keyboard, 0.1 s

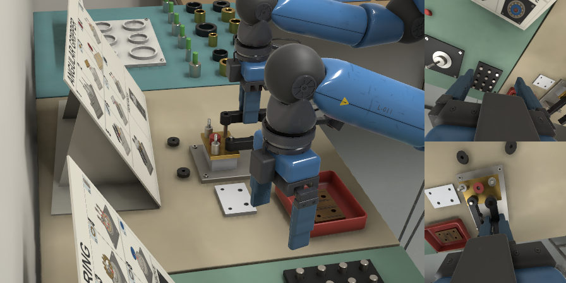R 95 673 1200, 0 100 0, -22 0 98, 19. L 116 607 789, 0 100 0, -45 0 89, 94. Base. Camera 770, 2 52 85, 100 -4 0

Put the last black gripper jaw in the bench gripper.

R> d1 f3 x19
